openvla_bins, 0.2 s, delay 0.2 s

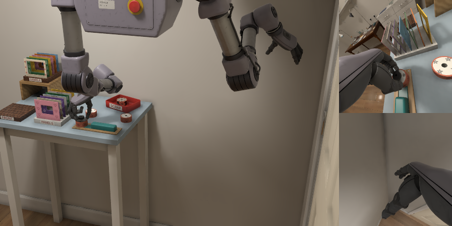R 461 -239 1735, -1 61 80, 98 17 -11, 96, tips 15 -12 123, 26 105 124, 5 106 125, -16 106 122, -40 102 103. L -385 15 1870, 0 91 41, 99 -4 9, 33, tips 15 -23 124, 23 -71 125, 5 -71 125, -11 -40 66, -27 -38 59. Base. Camera 816, 1 -92 -40

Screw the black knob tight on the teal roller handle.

128 128 128 128 128 128 255 128 128 128 128 128 128 128 128 128 128 128 128 128 128 128 128 127 128 129 72 103 50 128 123 128 127 133 129 128 133 129 128 128 128 128 128 128 128 128 128
